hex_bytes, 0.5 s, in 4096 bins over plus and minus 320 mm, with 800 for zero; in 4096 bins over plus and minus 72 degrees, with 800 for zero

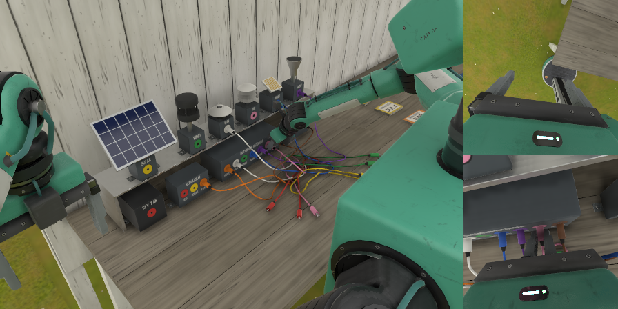R 118 758 1143, -38 83 41, 73 0 68, 13. L -245 362 318, 0 100 0, 68 0 73, 110. Base. Camera 814, -3 57 82, 100 5 0

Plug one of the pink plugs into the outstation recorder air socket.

7FC8047F6803804808C737FB8027FE800800800000800800800
